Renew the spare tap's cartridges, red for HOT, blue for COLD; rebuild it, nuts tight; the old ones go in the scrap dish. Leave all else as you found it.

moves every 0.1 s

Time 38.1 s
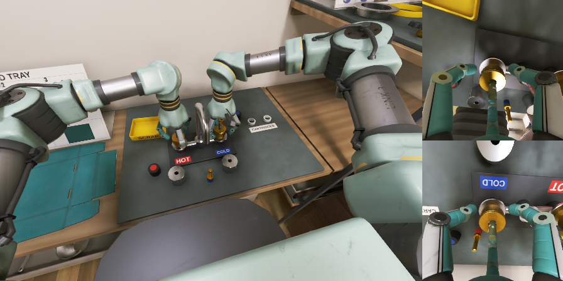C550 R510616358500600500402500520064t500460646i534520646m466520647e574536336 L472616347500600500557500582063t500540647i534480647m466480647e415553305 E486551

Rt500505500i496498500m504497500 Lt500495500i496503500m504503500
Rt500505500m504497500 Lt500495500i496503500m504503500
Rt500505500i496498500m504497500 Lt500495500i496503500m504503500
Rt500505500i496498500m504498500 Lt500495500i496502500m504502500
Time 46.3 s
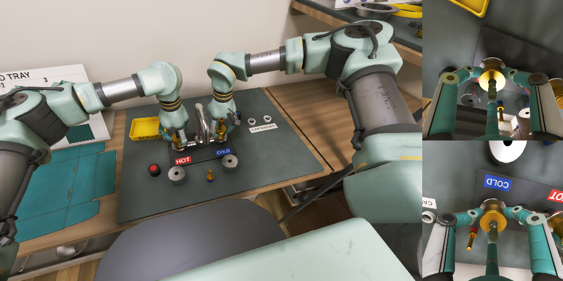C550 R511616358500600500400500498039t500473645i525514646m476512646e574536336 L472616347500600500537500593038t500527646i525487646m478486646e415554305 E486551

R499497498501432500500 L499497499500432500500
R500497498501430500500m533485481 L499497498501430500500
R500497498500430500500 L499497498501430500500
R500497498500430500500 L499497498500430500500
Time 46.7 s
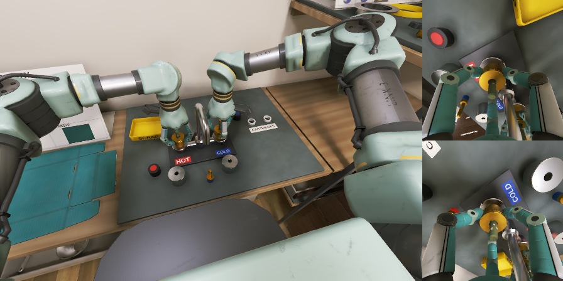C550 R511616358500600500432500427039t500473645i524514646m476513646e573533335 L472616347500600500459500591038t500527646i524486646m477486646e416547305 E486551

R500498498500430500500 L499497498500430500500e508475501
R500497498500430501500 L499497498500430500500
R500497498500430501500 L499497497500430500500
R500498498501430501500 L499497497500430500500
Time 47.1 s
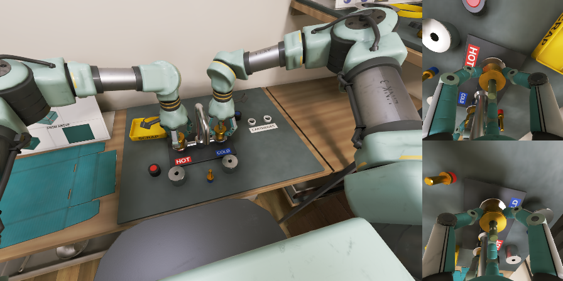C550 R511616358500600500496500400039t500473645i524514646m476513646e572531335 L472616347500600500410500543038t500527646i524486646m477486646e418538305 E486551

R500498498501430500500e494494500 L500497497500430500500
R500497498501430500500 L500497497500430500500
R501497498501430500500 L500497497500430500500
R501498498500430501500m534486480 L500497497500430500500
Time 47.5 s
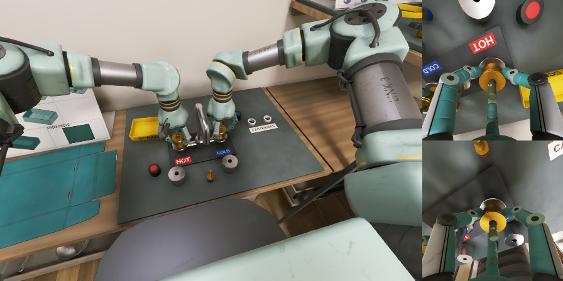C550 R511616358500600500577500436039t500473645i524514646m476513646e571529335 L472616347500600500411500454038t500527646i524486646m477486646e421531304 E486551

R501498499500433501500 L500497498500434500500e517478499
R501498499500452500500 L501497498500453500500t500475488i467517480m530519480
L501497498500474500500
hold
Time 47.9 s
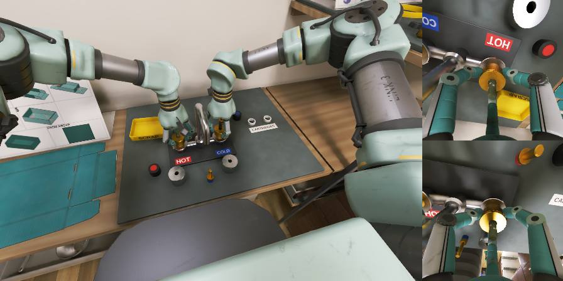C550 R511616358500600500600500492039t500473645i524514646m476513646e571528335 L472616347500600500453500412038t500527646i524486646m477486646e426524304 E486551

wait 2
Rt500518493i475486487m526488487 Lt500481492i474513487m524515487
Rt500506498i491495497m510496497 Lt500493498i491505497m509505497
Rt500499500i501500500m499500500 Lt500501500i501500500m500499500
R500498499t500498500i502501500m499501500 L500498498t500502500i502499500m499499500
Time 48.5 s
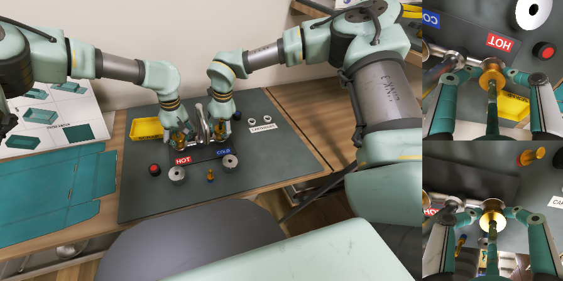C550 R511616358501600500600499493041t500472646i525514646m475513646e571528335 L472616347500600500455500411040t500528646i524485646m476486647e426524304 E486551

Rt500498500i503502500m498502500 Lt500503500i503499500m498499500
Rt500498500i503502500m498502500 Lt500503500i503498500m498498500
Lt500504500i503498500m496497500
hold
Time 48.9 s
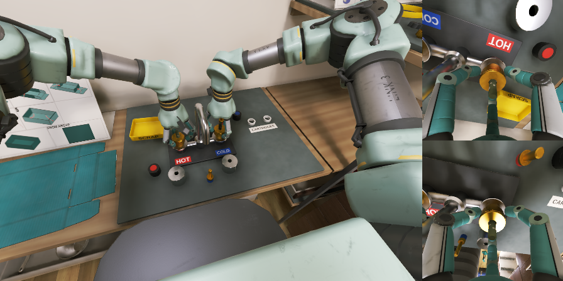C550 R511616358500600500600500493048t500469646i528516646m472515647e571528335 L472615347500600500455500411047t500532646i528484647m473484647e426524304 E486551

Rt500499500m498501500 Lt500502500i502499500m497499500
Rt500498500m498502500 Lm499500500
R500498498500503500500i501501500 L499499499500504500500
R500498498500522500500t500498500 L499499498500523500500
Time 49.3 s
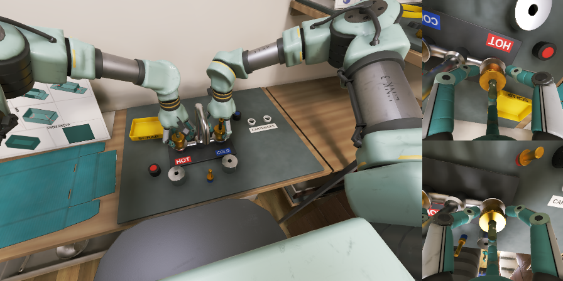C550 R511615358500600500600500491052t500467646i529517646m470517647e571528335 L472616347500600500453500412053t500534646i530482647m470483647e426524304 E486551

R500498498500544500500 L499499498500544500500
R500499499500561500500 L499499498500561500500
R499499499500568500500e499504501 L500499499500568500500
R499499499500570499500 L499498499500569500500
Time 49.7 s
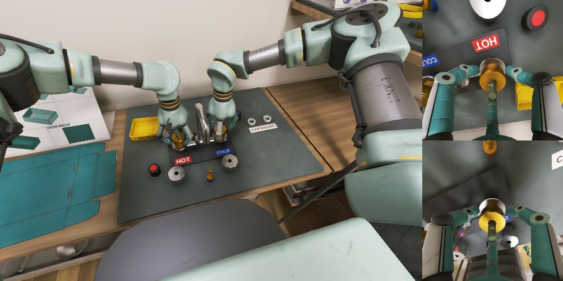C550 R511615358500600500572500431054t500466646i530518646m470517647e572529335 L472615347500600500408500461053t500534646i530482647m470483647e421531305 E486551

R499498498500570499500 L500498499500570500500
R500498498500570499500 L499498499500570500500e493524502
R500499498500570500500 L500499498500570500500
R500499499500570500500 L499499499500570500500
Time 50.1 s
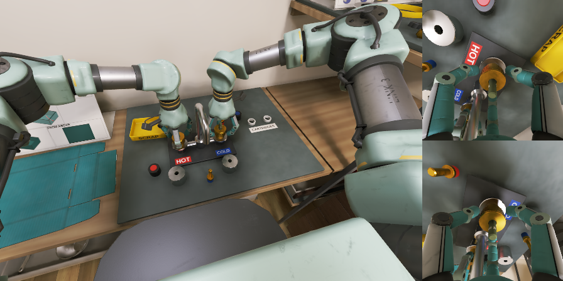C550 R511615358500600500499500400054t500466646i530518646m470517647e572530335 L472615347500600500409500541053t500534646i530482647m470483647e418538305 E486551

R500499499500570500500 L500499498500569500500
R499499499500570499500 L499499499500569500500
R500499498500570499500 L499499499500569499500
R499498498500570499500 L499499499500570499500
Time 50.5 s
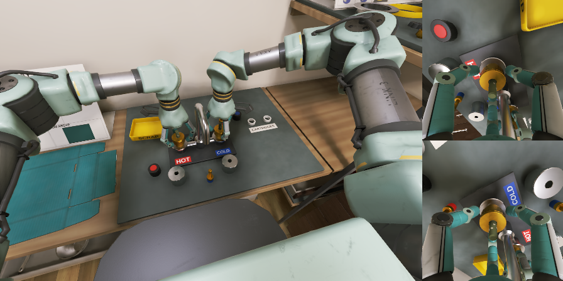C550 R511616358500600500427500432054t500466646i530518646m470517647e573533335 L472615347500600499466500594053t500534646i530482647m470483647e416547305 E486551

R500498498500570500500 L499499498500570500500
R500499499500570500500e500506501 L500499498501570500500
R500499499500566500500 L500499498501566500500
R500499499500547500500 L500499499500547500500
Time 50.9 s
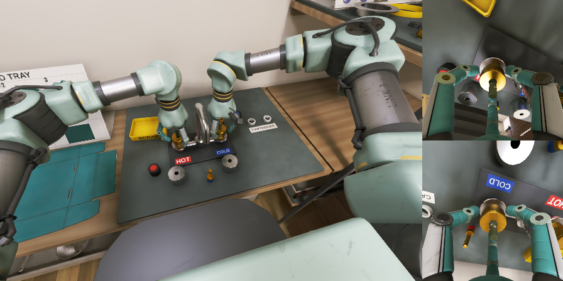C550 R511615358500600500400500505054t500466646i530518646m470517647e574534336 L472615347500600500543500590053t500534646i530482647m470483647e415554305 E486551

R499498498500525500500 L499498499500525500500
R500498498500509500500
L500499498500502500500
L500499498
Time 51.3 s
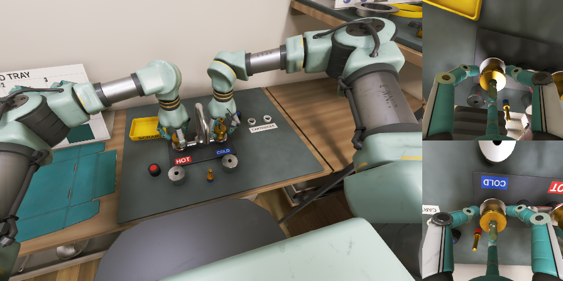C550 R511615358500600500402500519054t500466646i530518646m470517647e574535336 L472615347500600500555500583053t500534646i530482647m470483647e415556305 E486551

hold
R499499499t500504501i496498500m505497500 Lt500495500i496503500m505503500
hold
Rt500504500i496498500 Li496503500m505503500
Rt500506500i496497500m505497500 Lt500495500i496502500m505503500
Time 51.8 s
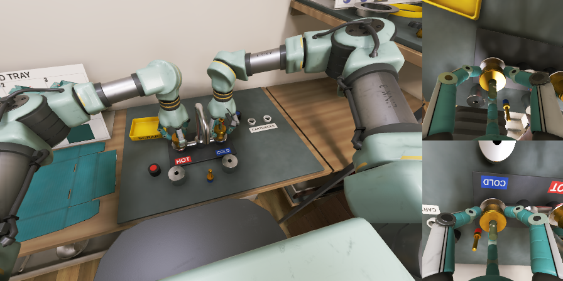C550 R511615358500600500402500518045t500469647i527516646m474515647e574535336 L472615347500600500555500583044t500530647i527485647m474485647e415556305 E486551

Ri496497500m505497500 Lt500501500i496502500m501501500
Rt500501500i499499500m502499500 Lt500495498i493504497m508505497
Rt500510496i487492495m514492494 Lt500484494i480511491m521512490
Rt500520491i475486487m526485486 Lt500475488i470517482m531518481
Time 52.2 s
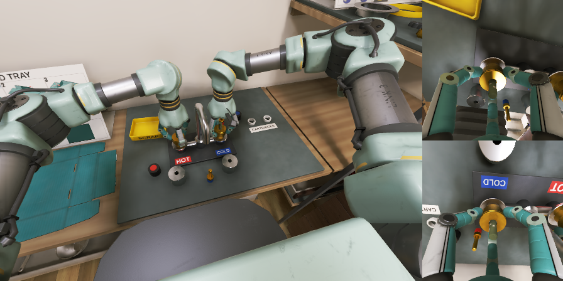C550 R511615358500600500402500518042t500472647i525515647m475514647e574535336 L472615347500600500555500583041t500529646i525486646m476486647e415556305 E486551

Rt500527486i468481479m533481478 Lt500473487i468518480m533519479
Rt500526487i469482480 Lt500474488
R500498498500488500500i469482481m532482480 L499498499500488500500t500475488
R500497498500466500500 L499498499500466500500i470519481
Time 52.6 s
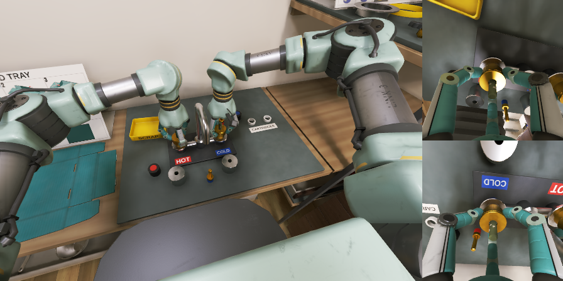C550 R511616358500600500401500512039t500473646i524514646m476513646e574535336 L472616347500600500550501587039t500527646i524486646m477486646e415556305 E486551

R500497498500445500500 L499498499501446500500
R499497498500434500500 L499497499501434500500
R499497498500431500500 L499497499501431500500
R499497498500430500500 L499497499500430500500i468517481m530520480
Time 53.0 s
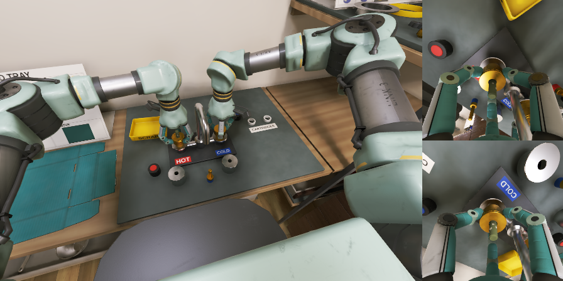C550 R511616358500600500418500442039t500473646i524515646m476513646e573533335 L472616347500600500479500598039t500527645i525487646m477485646e415550305 E486551

R500497498500430501500 L499497499500430500500
R500497498500430501500 L499498498500430500500e507475501
R500497498501430501500 L499497498501430500500
R500497498501430500500 L499497498501430500500
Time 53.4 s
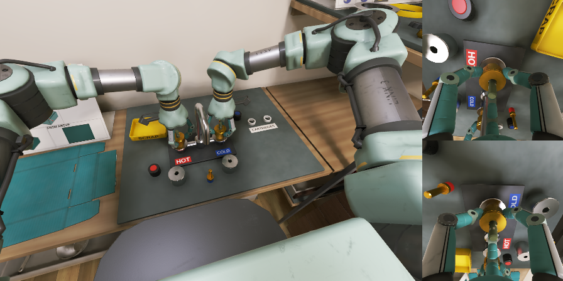C550 R511616358500600500486500401039t500473646i524515646m476513646e573532335 L472616347500600500414500552039t500527646i525487646m477486646e417541305 E486551

R500497498501430500500 L499497498500430500500
R500497498500430500500e493494500 L499497498500430500500
R500497498500430501500 L499498498500430500500
R500497498500430501500 L499498498500430500500
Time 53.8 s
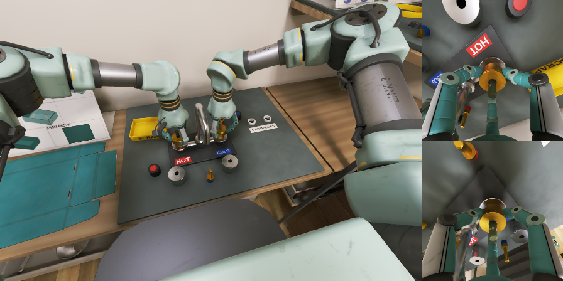C550 R511616358500600500562500422039t500473646i524514646m476513646e572529335 L472616347500600500404500473039t500527646i525487646m477486646e420534304 E486551

R500497498501430501500 L499497498500430500500i468516480m530521480
R500497498501430500500 L499497498500430500500
R500497498501442500500 L500497498500442501500e516481499
R500497499500463500500 L500498498501464500500
